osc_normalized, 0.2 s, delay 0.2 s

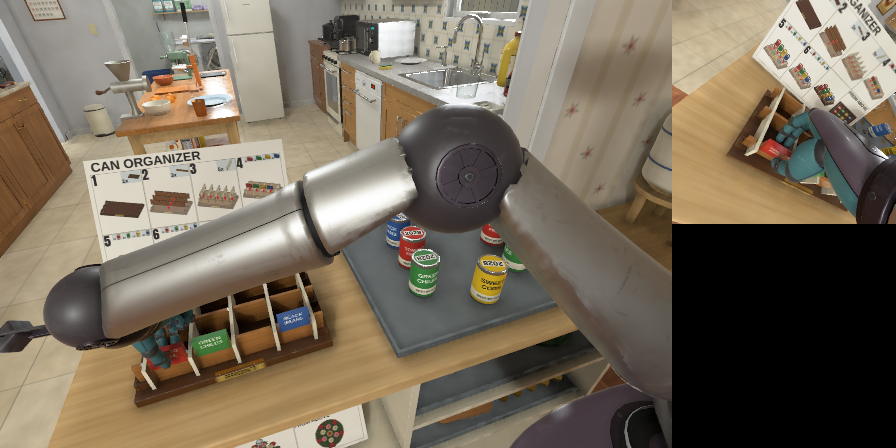R 421 562 82, -3 1 -100, 100 -2 -3, 24, tips 15 27 124, 24 66 125, 6 65 125, -10 41 60, -22 40 54. Base. Camera 32 382 528, 79 -22 -57, -30 -95 -5

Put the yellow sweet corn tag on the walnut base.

[-0.006, -0.182, 0.132, 0.000, 0.000, 0.000, 0.45, 0.000, -0.013, 0.000, 0.000, 0.000, 0.000, 0.000, 0.013, 0.000, 0.000, -0.002, 0.009, -0.001, 0.004, 0.007, 0.000, 0.000, 0.000]
